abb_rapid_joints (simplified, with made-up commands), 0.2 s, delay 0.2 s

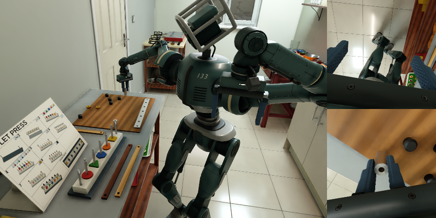R joints 79 131 -108 81 -78 65 -143, 10 -710 70, 1 0 -100, 100 -2 1, 20. L joints 157 66 -120 104 -57 115 -111, 336 350 424, 0 0 -100, 50 -86 0, 110. Torso joints 394. Base. Camera 874 622 740, -61 -64 -47, -74 68 3
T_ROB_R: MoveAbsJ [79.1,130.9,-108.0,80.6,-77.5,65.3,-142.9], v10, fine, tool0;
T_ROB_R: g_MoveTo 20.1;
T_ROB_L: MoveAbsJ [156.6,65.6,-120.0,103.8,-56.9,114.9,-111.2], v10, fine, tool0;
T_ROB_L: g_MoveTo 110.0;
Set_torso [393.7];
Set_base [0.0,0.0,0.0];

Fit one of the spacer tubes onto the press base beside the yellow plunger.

T_ROB_R: MoveAbsJ [72.3,135.2,-98.5,100.9,-80.8,66.8,-125.4], v500, fine, tool0;
T_ROB_R: g_MoveTo 0.0;
Set_base [-0.1,0.0,0.0];
